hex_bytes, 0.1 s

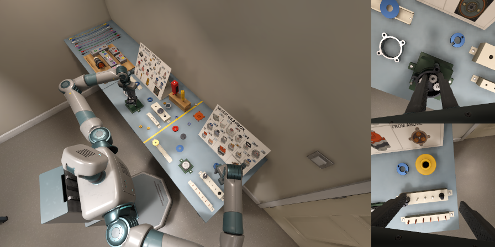R 201 1020 179, 0 100 0, 42 0 -91, 128. L -429 1071 848, 0 100 0, 94 0 -33, 23. Base. Camera 1173, -1 87 49, 100 1 0

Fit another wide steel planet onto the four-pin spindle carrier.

800800800800800800000800800800800800800BD5800800800
